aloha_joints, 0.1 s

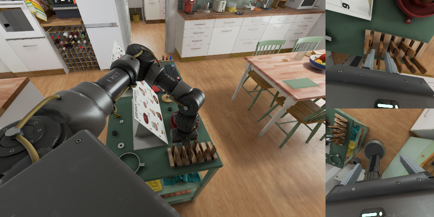R joints 136 38 -84 139 -81 49 -162, 321 -216 494, 0 0 -100, 0 -100 0, 110. L joints 86 27 -113 112 -68 -12 41, 439 190 112, 0 0 -100, 74 -68 0, 28. Torso joints 919. Base. Head 38 46. Camera 113 50 735, 54 43 -72, 62 -78 0
[1.498, 0.466, -1.969, 1.950, -1.190, -0.215, 0.710, 0.25, 2.370, 0.658, -1.475, 2.434, -1.410, 0.849, -2.828, 1.00, 0.919, 0.000, 0.000, 0.000, 0.670, 0.811]

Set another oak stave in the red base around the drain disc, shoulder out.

[1.498, 0.466, -1.969, 1.951, -1.190, -0.216, 0.711, 0.00, 2.370, 0.658, -1.474, 2.434, -1.410, 0.849, -2.828, 1.00, 0.919, 0.000, 0.000, 0.000, 0.669, 0.811]
